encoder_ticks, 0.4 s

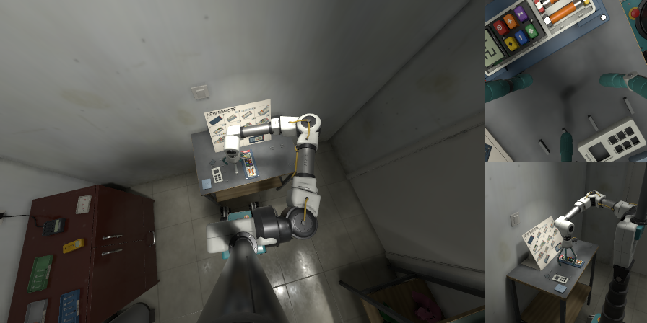R joints 95 26 -111 106 -92 71 134, 410 -8 64, 0 0 -100, -60 80 0, 88, tips 0 -51 200, 44 25 200, -44 26 200. Torso joints 390. Base. Camera 49 -15 1070, 36 -5 -93, -14 -99 0
3130,2339,789,3258,1003,2858,3571,88,0,-51,200,44,25,200,-44,26,200,390,0,0,2048

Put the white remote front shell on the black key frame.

3109,2171,820,3185,1011,2869,3356,89,0,-52,200,44,26,200,-44,26,200,390,0,0,2048
